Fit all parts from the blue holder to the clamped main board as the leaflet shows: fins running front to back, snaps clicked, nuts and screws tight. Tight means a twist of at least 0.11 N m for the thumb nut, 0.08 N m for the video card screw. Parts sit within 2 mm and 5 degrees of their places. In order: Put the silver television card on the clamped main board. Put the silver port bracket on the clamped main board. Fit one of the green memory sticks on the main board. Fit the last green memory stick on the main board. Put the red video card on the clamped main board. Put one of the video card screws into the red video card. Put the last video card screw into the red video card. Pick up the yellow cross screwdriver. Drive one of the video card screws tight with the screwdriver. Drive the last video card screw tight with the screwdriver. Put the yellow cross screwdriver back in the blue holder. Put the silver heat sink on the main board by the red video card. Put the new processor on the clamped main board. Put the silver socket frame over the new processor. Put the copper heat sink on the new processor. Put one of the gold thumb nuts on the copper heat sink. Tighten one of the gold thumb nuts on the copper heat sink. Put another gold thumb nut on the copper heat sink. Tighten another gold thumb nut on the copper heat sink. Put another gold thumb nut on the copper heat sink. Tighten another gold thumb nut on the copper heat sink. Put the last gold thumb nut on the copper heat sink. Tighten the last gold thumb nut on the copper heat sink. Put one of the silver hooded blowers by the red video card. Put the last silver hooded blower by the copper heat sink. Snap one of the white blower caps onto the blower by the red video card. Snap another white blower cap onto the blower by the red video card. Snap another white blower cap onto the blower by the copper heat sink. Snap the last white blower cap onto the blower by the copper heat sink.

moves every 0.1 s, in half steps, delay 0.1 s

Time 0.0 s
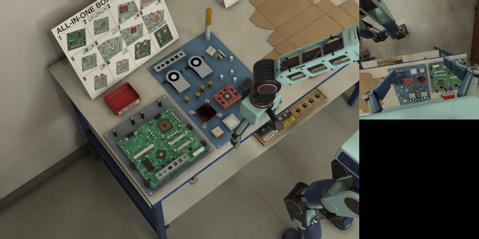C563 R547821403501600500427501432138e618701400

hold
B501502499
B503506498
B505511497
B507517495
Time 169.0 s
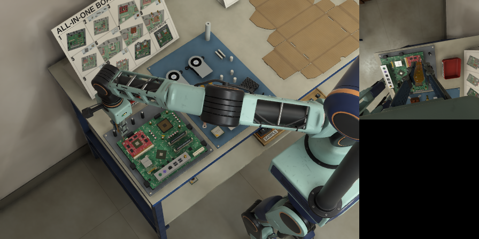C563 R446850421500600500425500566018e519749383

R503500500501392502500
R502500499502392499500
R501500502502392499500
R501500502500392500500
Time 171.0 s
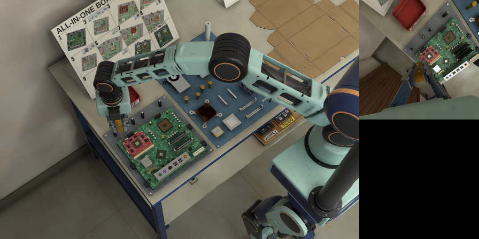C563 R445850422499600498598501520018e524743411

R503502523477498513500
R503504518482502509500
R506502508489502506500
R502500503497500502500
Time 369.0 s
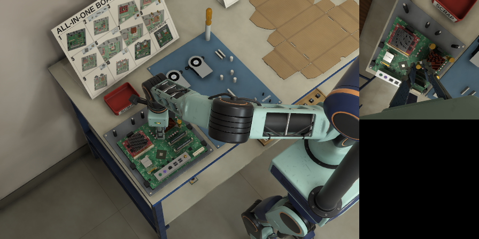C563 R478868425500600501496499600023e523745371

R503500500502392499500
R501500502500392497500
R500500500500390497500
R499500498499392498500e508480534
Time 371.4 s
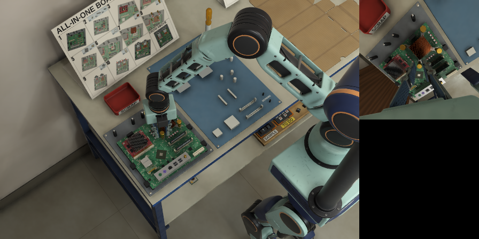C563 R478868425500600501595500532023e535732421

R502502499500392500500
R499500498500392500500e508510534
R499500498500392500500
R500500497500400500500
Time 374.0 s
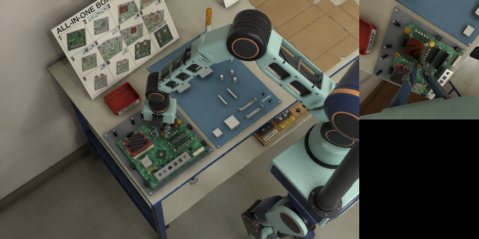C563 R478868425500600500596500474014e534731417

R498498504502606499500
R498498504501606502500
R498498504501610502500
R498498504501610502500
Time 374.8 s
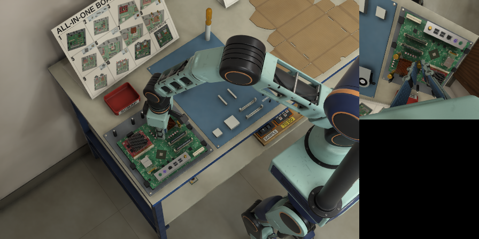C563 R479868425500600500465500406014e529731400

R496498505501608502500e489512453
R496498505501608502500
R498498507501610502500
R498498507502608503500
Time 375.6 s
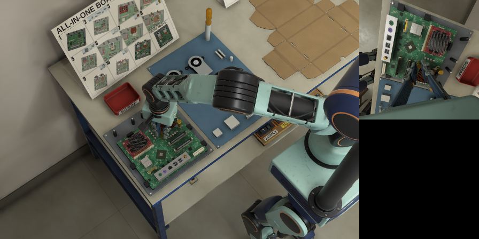C563 R478868424501600500410501543014e525737383

R498496507503610500500
R498496507504608502500
R498496507502610503500
R498496507501608502500
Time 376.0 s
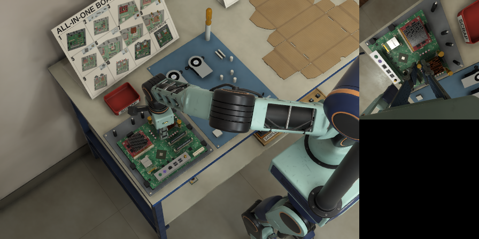C563 R478868424501600500472500596014e523742374

R498496507501600502500
R498496507503564500500
R496496505503516500510e500508487
R496496505503458500508
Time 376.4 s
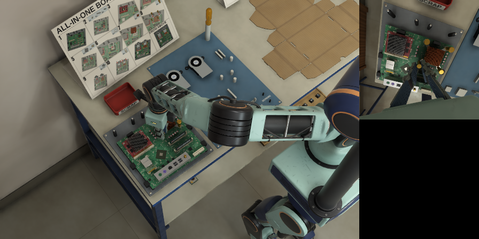C563 R478868425501600500538500592014e522747369

R499496506503412500500
R503502500500394497500
R503502500500390497500e505480529
R503502500502390499500
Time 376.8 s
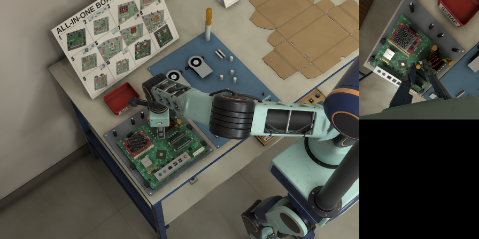C563 R478868425500600501487499599023e523743373

R503500500502392499500
R500500500500390497500
R500500500500390497500
R500500500500390500500
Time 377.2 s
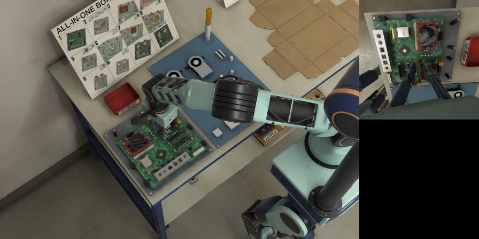C563 R478868425500600501418500557023e525738380

R502500499499390498500
R502500499500390497500e508486534
R500500500502392499500
R500500500500392500500
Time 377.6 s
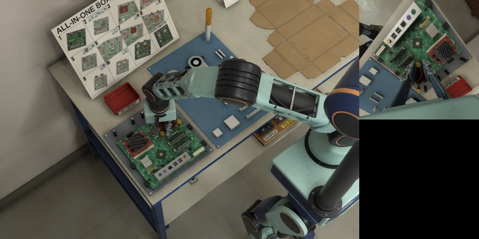C563 R478868425500600501403501476023e527734389

R501500502499392498500
R500500500500392497500
R500500497502394499500
R502500499500390500500e508494534
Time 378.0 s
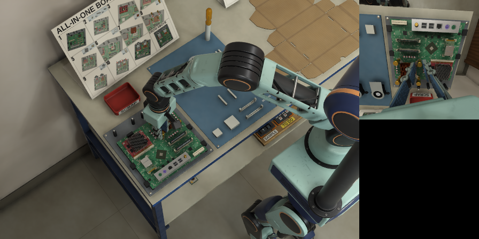C563 R478868425500600501452501412023e529732398

R501500502499390498500
R500500500500392497500
R500500500502392499500
R500500500500390500500
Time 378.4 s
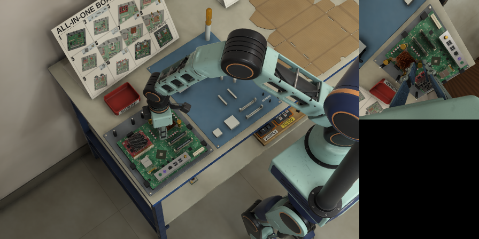C563 R478868425501600501532501405023e531731406

R500500500500392500500
R500500500500392500500
R502500499499392498500
R500500500499392498500
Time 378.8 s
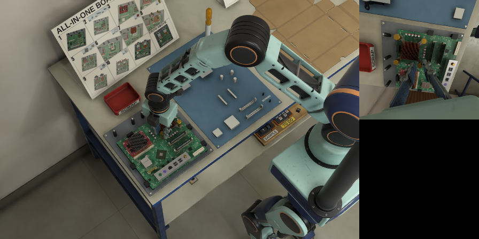C563 R478868425500600501592501461023e534731415

R499502498500392500500e508506534
R499502498500392500500
R500500497500390500500
R500500500500394500500
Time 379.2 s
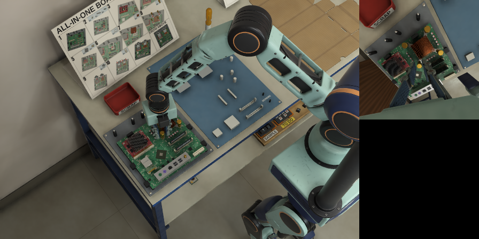C563 R478868425500600501591499542023e536732424

R502500499500390500500
R502500499500392500500
R500500500500398500500
R500500500500436500500
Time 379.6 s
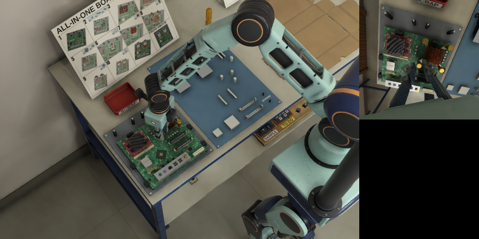C563 R478868425500600501531499595023e539735432

Re501502502
R500500500500498500500
R500500500500500500477
hold
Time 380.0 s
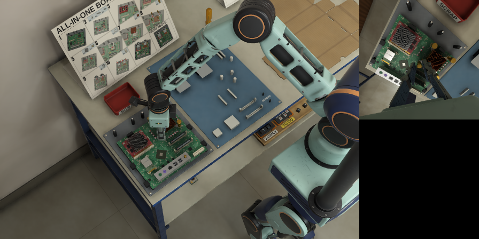C563 R478868425500600501502499600023e539736435

hold
hold
hold
hold
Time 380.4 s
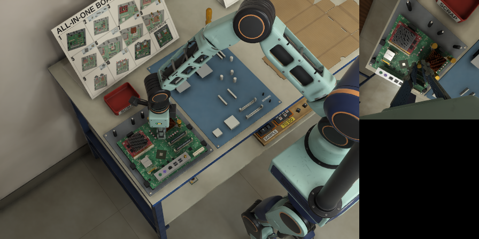C563 R478868425500600501503499600015e539736435

hold
hold
R500500500500546500500
R500500500500592500500
R500500500500610500500
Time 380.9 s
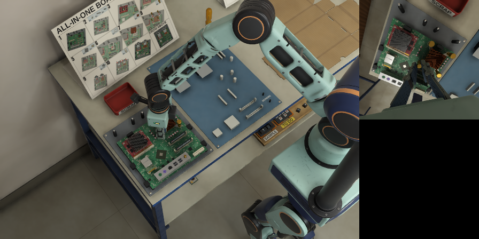C563 R478868425500600501527499596014e539736433

R501500502500608500500
R500500503500610500500
R500500503500608500500
R500500503500610500500e486488453
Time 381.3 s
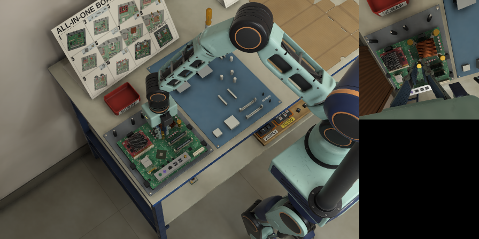C563 R478868425500600500589500545014e537733426

R500500503501608502500
R498500501503606500500
R500500503502610499500
R500500503500608500500
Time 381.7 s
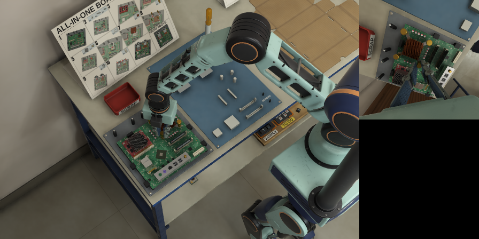C563 R478868425500600501594500465014e534731416

R500500503501610502500
R498498504501608502500
R498498504501610502500
R498498504501608502500
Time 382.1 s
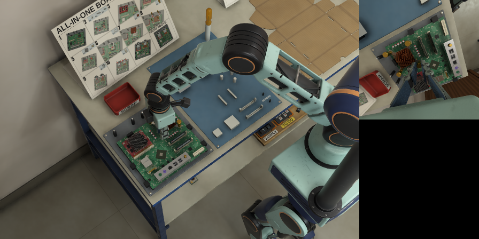C563 R479868425500600500536500407014e532731408

R498498504501610502500
R498498504501610502500
R498498504501608502500e487508454
R496498505501608502500
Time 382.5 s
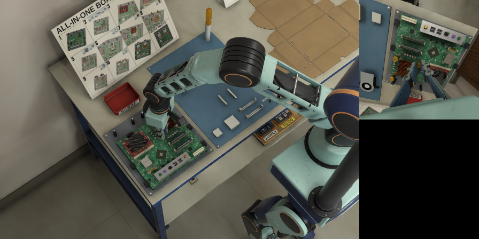C563 R479868425500600500456500410014e529731400

R496498505501610502500
R496498505501608502500
R498498507501608502500
R498498507501608502500
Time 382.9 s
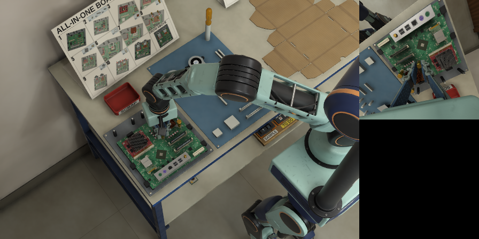C563 R478868424501600500404501473014e527734391

R498498507502608503500e493518455
R498498507502610503500
R498498507502608503500
R498496507501610502500
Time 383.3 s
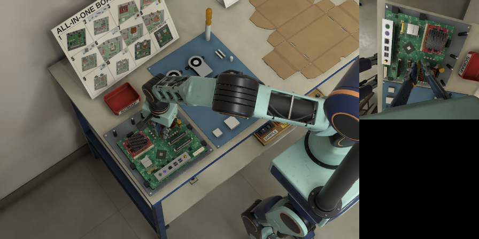C563 R478868424501600500415501552014e525738382

R498496507501610502500
R498496507501610502500e493526458
R498496507501610502500
R498496507503610500500
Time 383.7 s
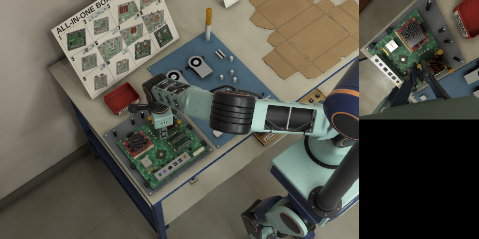C563 R478868424500600499481501598014e523743375

R498496507503602500500
R498496507504562502500
R496496505504516502510
R496496505503458500508
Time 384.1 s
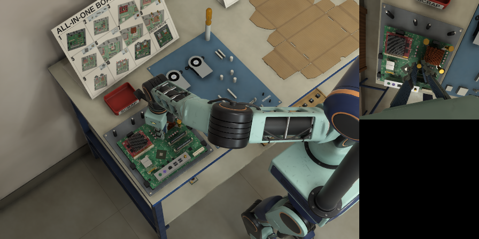C563 R478868425501600500539500592014e522747369

R498498507502412499500e504480522
R503502500500392497500
R503502500502388499500
R503500500502390499500
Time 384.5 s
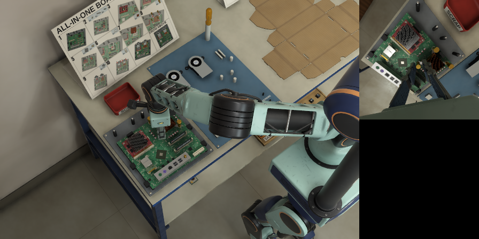C563 R478868425500600501476499597023e523744373

R503500500500392497500e506480531
R501500502500392497500
R501500502499390498500
R500500500499390498500
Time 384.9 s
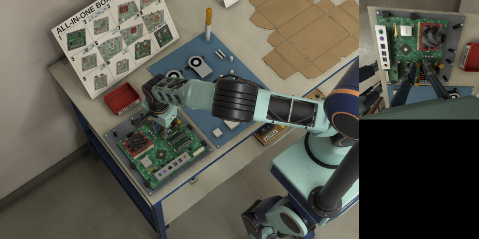C563 R478868425500600501412499548023e525739380

R502500499500390497500
R500500497502390499500
R502500499499392498500e508486534
R501500502499392498500
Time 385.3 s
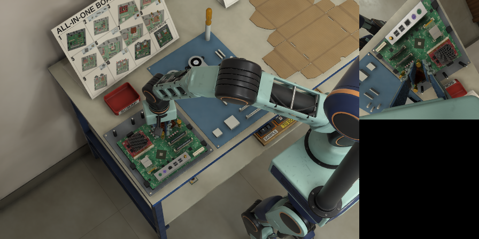C563 R478868425500600501406500467023e527734389

R500500500500390497500
R500500500502392499500
R500500500500392500500
R500500500499392498500
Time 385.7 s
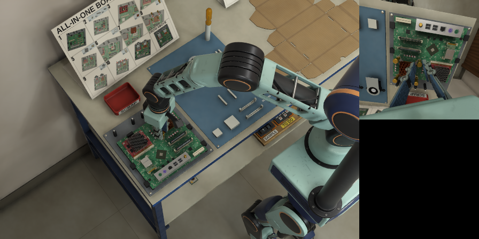C563 R478868425500600501462501407023e529732397

R500500500500392497500
R502500499502392499500
R502500499500392500500
R500500500499392498500e510500535
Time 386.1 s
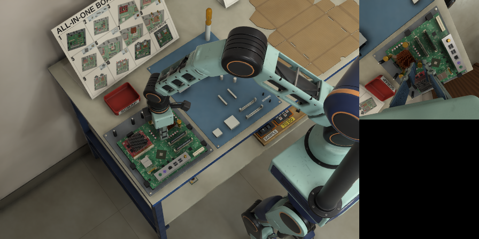C563 R478868425500600501543501410023e531731406

R498500501499392498500
R500500500500390500500
R500500500500390500500
R502500499500392500500
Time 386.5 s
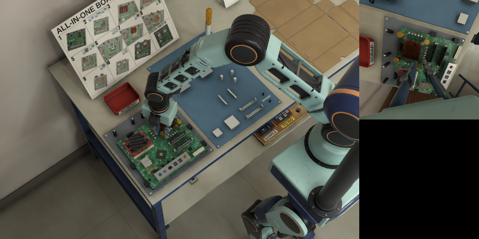C563 R478868426500600501596500471023e533731415

R499502498500392500500
R500502500500392500500
R502500499500390500500e510508533
R502500499500392500500
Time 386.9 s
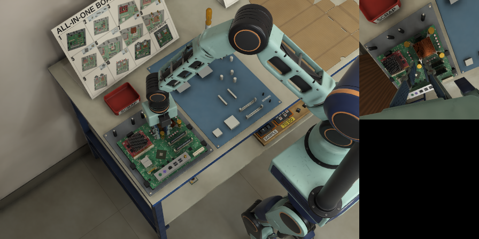C563 R478868426500600501586500552023e536733424

R500500497500394500500
R500500500500392500500
R500500500500398500500
R500500500500438500500
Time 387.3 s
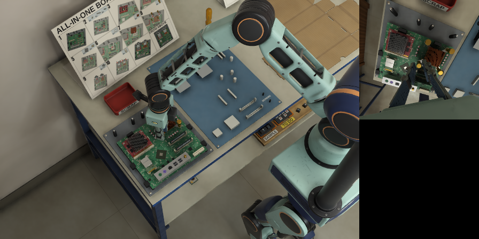C563 R478868425500600501521499598023e539735432

hold
Re502504509
R500500500500500500477
R500500500
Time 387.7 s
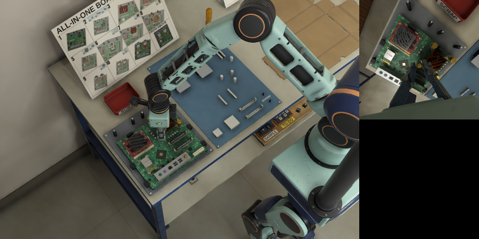C563 R478868425500600501503499600022e540737435

hold
R500500500
hold
hold
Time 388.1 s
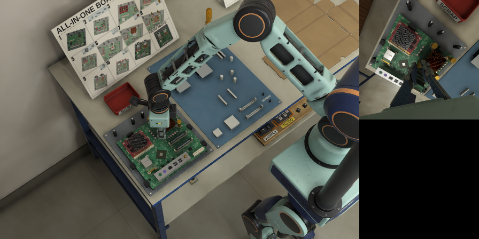C563 R478868425500600501502499600015e540737436

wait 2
R500500500500546500500
R500500500500594500500
R500500500500610500500
R498500501500608500500
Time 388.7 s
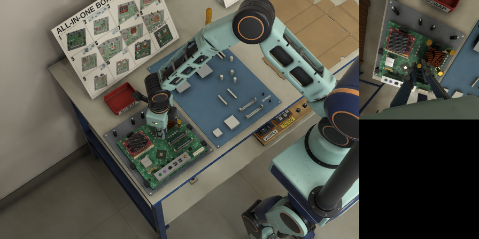C563 R478868425500600501537499593014e539735432

R500500503500610500500
R500500503500608500500
R500500503500608500500
R500500503500608500500
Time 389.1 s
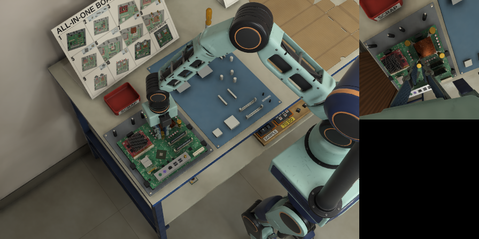C563 R478868425500600500593500536014e536733425

R500500503501610502500e487490450
R500500503503608500500
R498498504502608499500
R498498504500610500500
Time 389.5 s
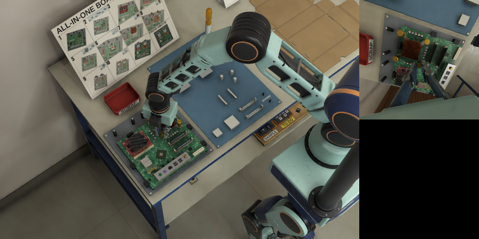C563 R478868425500600500590500455014e534731415

R500498503501608502500
R498498504501610502500
R498498504501610502500
R498498504501610502500
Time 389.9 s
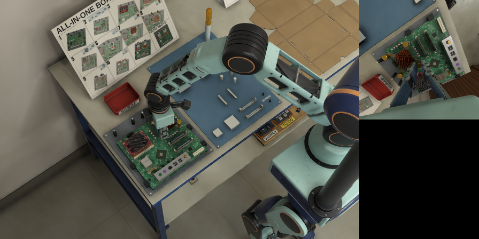C563 R478868425500600500527500404014e531731407

R498498504500608500500
R498498504501610502500
R498498504501610502500e489508450
R498498504501610502500
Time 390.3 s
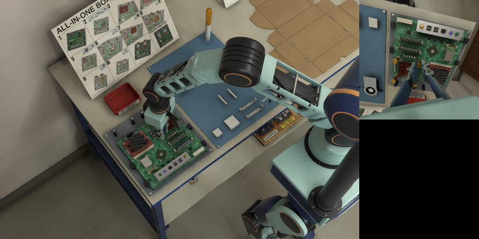C563 R478868425500600500447500415014e529732399

R498498504501610502500
R496498505501608502500
R496498505501608502500
R496498505501608502500
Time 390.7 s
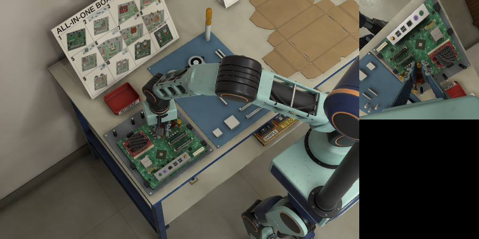C563 R478868425500600500401500483014e527734389

R496496505501610502500
R496496505501608502500
R496496505502608503500e491522456
R496496505502610503500
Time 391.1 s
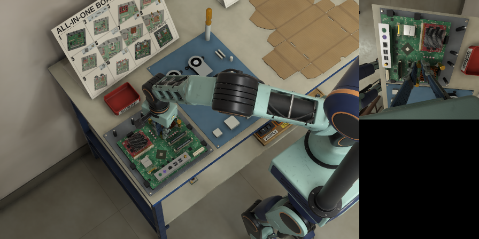C563 R478868425501600499421501561014e525738382

R496496505501608502500
R495496506501608502500
R496496508501606502500
R495496506502602503500e495526464
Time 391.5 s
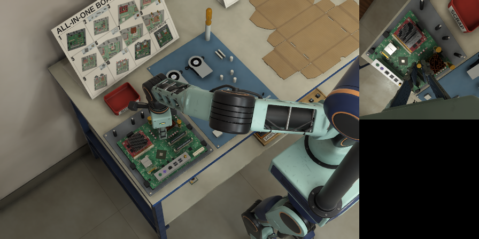C563 R478868425501600499492501600014e523743374

R495496506504562502500
R495496506503514500510
R495496506503460500508
R502500503502420499500
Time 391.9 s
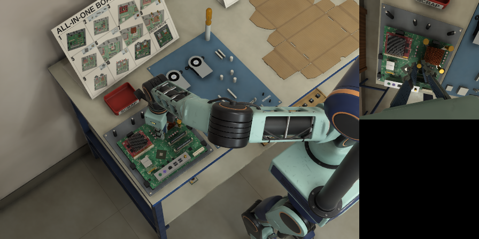C563 R478868425500600500538500592018e522747369

R503502498502404499500
R504500499502400499500
R503500500500400497500
R501500502500400497500e505484529
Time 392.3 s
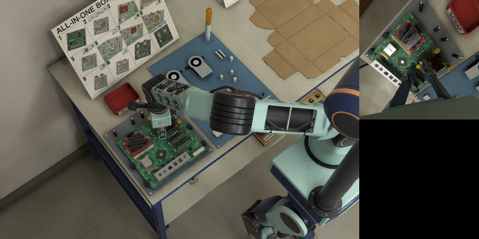C563 R478868425500600501472499596023e524742375

R500500500499400498500
R500500500500408500500
R500500500500442500500
hold
